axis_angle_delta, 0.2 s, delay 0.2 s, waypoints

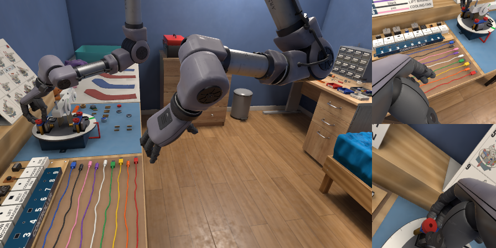R 381 -370 140, -6 4 -100, 79 -61 -8, 15, tips 10 31 124, 22 63 125, 5 60 124, -12 41 57, -27 39 52. L 179 210 268, -53 -26 -81, -77 55 32, 96, tips 15 12 123, 26 -105 124, 5 -106 125, -16 -106 122, -40 -102 103. Base. Camera 493 598 568, -60 -65 -46, -75 66 5

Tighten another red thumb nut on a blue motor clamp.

right position: 0.3 0.1 0.0; rotation: -0.11 0.06 -0.99 50.2; gripper: 0.0; thumb: 0.4 0.8 -0.2; index: 0.0 -0.4 -0.1; middle: 0.0 -0.1 0.0; ring: 0.0 0.0 -0.1; little: 0.0 0.1 -0.1
left position: 0.1 0.1 0.0; rotation: 0.02 0.11 0.99 0.3
base: 0.0 0.0 0.0
